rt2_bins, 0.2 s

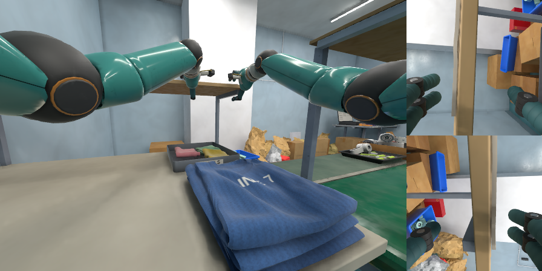R 865 -226 362, 97 15 -18, 17 4 98, 80, tips 0 -49 146, 12 48 147, -12 48 147. L 825 -27 361, 99 -6 -16, -16 -3 -99, 79, tips 0 49 145, 12 -48 146, -12 -47 146. Base. Head -6 9. Camera 194 -9 235, 98 -10 -15, -10 -99 0

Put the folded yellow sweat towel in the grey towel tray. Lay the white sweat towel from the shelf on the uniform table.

0 132 129 127 128 128 128 93 128 128 128 128 128 128 128 128 128 132 129 127 128 128 128 93 128 128 128 128 128 128 128 128 128 128 128 128 128 128
